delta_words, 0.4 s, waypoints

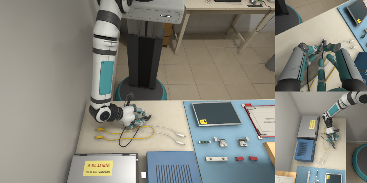R 12 671 296, 63 74 23, 12 20 -97, 34, tips 0 -25 147, 24 -8 147, 15 20 147, -14 20 146, -24 -8 146. Base. Camera 1525, 0 82 57, 100 0 0

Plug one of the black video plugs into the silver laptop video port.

R right 23 down 23 away 9 tipnear 1 cw 1 tipleft 1 open 1t500499500i500500500m500501500r500500500l501500500 B500500500
